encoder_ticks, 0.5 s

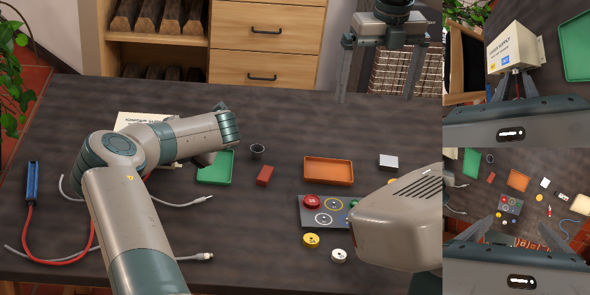R joints 120 24 -105 67 -64 98 -139, 700 -174 313, 0 0 -100, 0 -100 0, 128. L joints 95 16 -115 69 52 -76 44, 881 244 57, 59 47 -65, -12 -75 -65, 31. Torso joints 596. Camera -367 334 1015, 79 -16 -60, -16 -99 5
3415,2321,848,2807,1324,3164,468,128,3129,2232,743,2830,2634,1183,2548,31,596

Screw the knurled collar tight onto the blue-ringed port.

3415,2320,848,2804,1325,3166,466,128,3072,2403,977,2788,2984,1403,2366,31,595
